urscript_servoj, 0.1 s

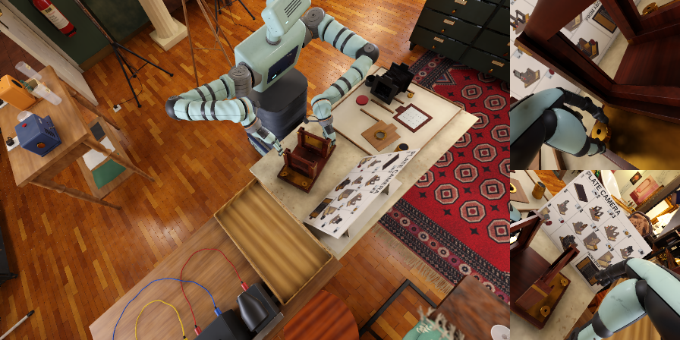R joints 111 120 -73 130 -103 75 -170, 458 -342 254, 0 0 -100, 99 17 0, 81, tips 13 -10 103, 18 89 104, 3 90 105. L joints 102 27 -83 99 74 -91 115, 536 -85 41, 0 0 -100, -97 24 0, 3, tips 3 -29 105, 24 -52 105, 6 -37 59. Torso joints 107. Base. Camera 867 -563 1037, -43 12 -89, 63 75 -20
servoj([1.9385, 2.0907, -1.2734, 2.2752, -1.7965, 1.3016, -2.9664]) # right
rq_move(0) # right
set_thumb([0.013, -0.010, 0.103]) # right
set_index([0.018, 0.089, 0.104]) # right
set_middle([0.003, 0.090, 0.105]) # right
servoj([1.7856, 0.4723, -1.4490, 1.7227, 1.2840, -1.5843, 2.0009]) # left
rq_move(246) # left
set_thumb([0.003, -0.029, 0.105]) # left
set_index([0.024, -0.052, 0.105]) # left
set_middle([0.006, -0.037, 0.059]) # left
set_torso([0.107])
set_base([0.000, 0.000, 0.0000])

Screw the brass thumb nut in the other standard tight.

servoj([1.9385, 2.0897, -1.2731, 2.2745, -1.7970, 1.3019, -2.9662]) # right
servoj([1.7841, 0.4733, -1.4491, 1.7216, 1.2815, -1.5816, 1.9978]) # left
set_thumb([-0.003, -0.029, 0.104]) # left
set_index([0.028, -0.054, 0.105]) # left
set_middle([0.006, -0.037, 0.058]) # left
set_base([0.000, 0.000, 0.0002])
